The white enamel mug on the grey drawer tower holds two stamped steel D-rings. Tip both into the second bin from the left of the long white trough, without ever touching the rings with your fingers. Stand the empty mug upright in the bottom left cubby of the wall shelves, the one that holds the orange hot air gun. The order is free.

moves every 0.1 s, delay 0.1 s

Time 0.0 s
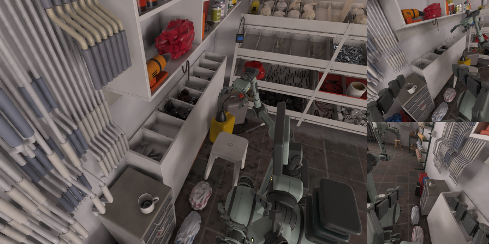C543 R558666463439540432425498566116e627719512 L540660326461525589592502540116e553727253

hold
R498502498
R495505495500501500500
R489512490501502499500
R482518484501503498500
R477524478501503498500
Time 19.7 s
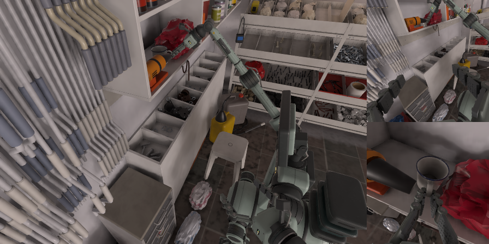C543 R482613504425565514518500598012e583635475 L540645326461525589592502540116e553712253

hold
hold
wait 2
R500500500500500500500
R500502500
R501503500
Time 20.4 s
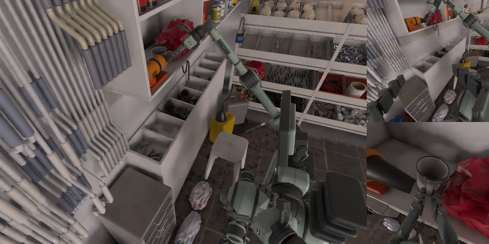C543 R482614504425565514518500598012e583635476 L540645326461525589592502540116e553712253

hold
hold
R500500500
hold
R500500500500500500500
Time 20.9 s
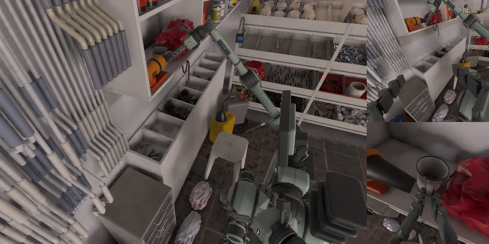C543 R482614504425565514518500598012e584636477 L540645326461525589592502540116e553712253

hold
hold
hold
R500500500500500499511
hold
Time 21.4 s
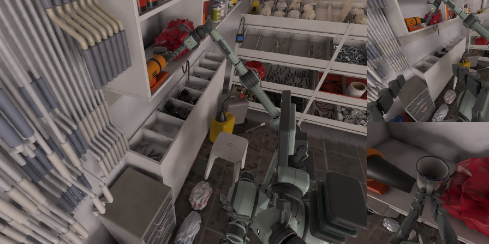C543 R482614504425565514518500598012e584636477 L540645326461525589592502540116e553712253

R500501500
hold
hold
hold
R501499499
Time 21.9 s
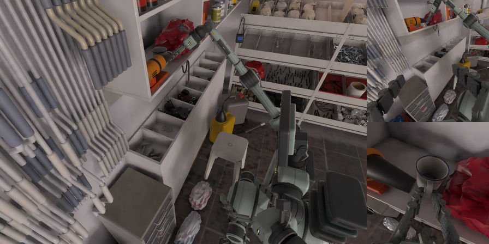C543 R482614504426565514518500598023e583636476 L540645326461525589592502540116e553712253

R503497499
R506495499
R511492498
R515489498
R519486497
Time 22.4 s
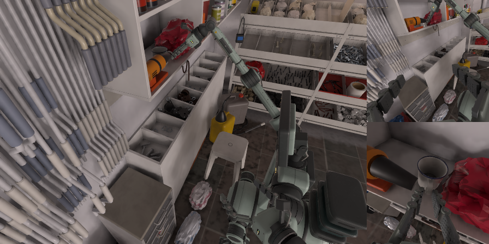C543 R485612503426565514518500598023e585635477 L540645326461525589592502540116e553712253

R522484496
R526482496
R530482495500500500523
R536484493
R541486493499500499540
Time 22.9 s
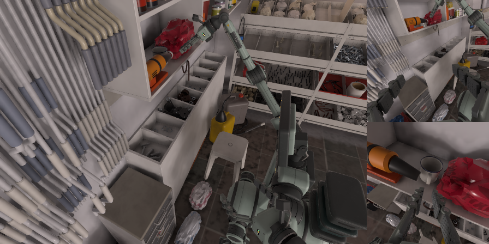C543 R500602500425565514518500598023e592632481 L540645326461525589592502540116e553712253

R544489493499500499540
R543491492500500500540
R539493493500499500540
R531495494499499499540
R520496496499500499540
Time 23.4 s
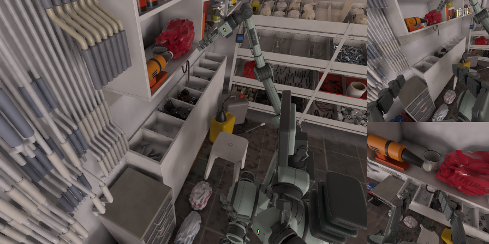C543 R522597496425565514518500598070e605633490 L540645326461525589592502540116e553712253

R510498498500500499539
R504500499
hold
hold
hold
